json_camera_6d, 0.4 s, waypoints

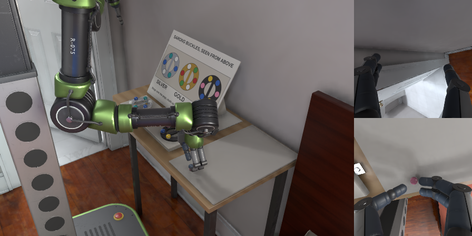R 46 147 1102, 0 84 54, 41 49 -77, 22, tips 0 -20 129, 12 19 131, -12 19 130. L -299 -568 1791, 9 15 98, 16 97 -16, 126, tips 0 75 145, 12 -74 147, -12 -74 147. Base. Camera 749, -1 -84 -54
{"right": {"position": [0.046, 0.147, 1.102], "rotation": [0.911, -0.226, 0.345, 0.412, 0.489, -0.769], "gripper": 0.022, "thumb": [0.000, -0.020, 0.129], "index": [0.012, 0.019, 0.131], "middle": [-0.012, 0.019, 0.130]}, "left": {"position": [-0.299, -0.568, 1.791], "rotation": [0.983, -0.174, -0.063, 0.162, 0.973, -0.164], "gripper": 0.126, "thumb": [0.000, 0.075, 0.145], "index": [0.012, -0.074, 0.147], "middle": [-0.012, -0.074, 0.147]}, "base": [0.000, 0.000, 0.000]}

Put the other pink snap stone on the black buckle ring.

{"right": {"position": [0.046, 0.157, 1.109], "rotation": [0.911, -0.226, 0.346, 0.413, 0.488, -0.769], "gripper": 0.022, "thumb": [0.000, -0.020, 0.129], "index": [0.012, 0.019, 0.130], "middle": [-0.012, 0.019, 0.130]}, "left": {"position": [-0.299, -0.568, 1.790], "rotation": [0.983, -0.174, -0.064, 0.162, 0.973, -0.163], "gripper": 0.126, "thumb": [0.000, 0.075, 0.145], "index": [0.012, -0.074, 0.147], "middle": [-0.012, -0.074, 0.147]}, "base": [0.000, 0.000, 0.000]}
